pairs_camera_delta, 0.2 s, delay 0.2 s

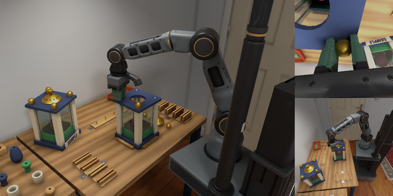R -122 -9 1095, -3 88 48, -41 42 -81, 24. Base. Camera 1516, 2 -88 -48

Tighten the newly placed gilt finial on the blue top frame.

position x=+1 y=-1 z=-1 rotation rx=-2.0 ry=+49.6 rz=+26.3 grip=-24 | base forward=+0 left=+0 turn_left=+0.0
